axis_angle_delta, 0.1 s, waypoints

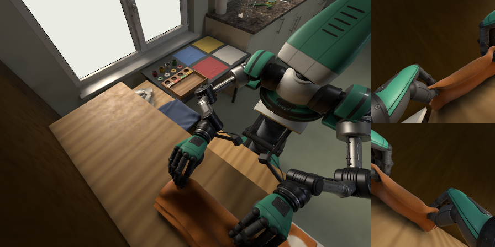R 744 -77 473, 83 18 -53, 52 9 85, 2, tips 16 35 125, 21 51 126, 4 53 127, -12 44 120, -28 48 109. L 748 102 478, 83 -18 -52, -51 10 -85, 2, tips 16 -35 125, 22 -52 126, 7 -53 126, -12 -45 120, -28 -49 109. Base. Camera 821 46 949, -39 -43 -81, -68 73 -6

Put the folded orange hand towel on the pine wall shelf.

right position: -2.6 0.1 -1.2; rotation: 0.80 -0.59 0.10 0.6; gripper: 0.0; thumb: 0.6 4.7 -2.7; index: -0.3 -2.8 -1.5; middle: 0.1 -1.6 -0.9; ring: 0.1 -0.2 -0.1; little: 0.0 0.1 0.0
left position: -2.6 0.1 -1.3; rotation: -0.18 -0.88 -0.44 0.9; gripper: 0.0; thumb: 0.6 -4.7 -2.8; index: -0.4 2.9 -1.5; middle: -0.2 1.5 -0.8; ring: 0.1 0.2 -0.1; little: 0.0 -0.1 0.0
base: 0.0 0.0 0.0
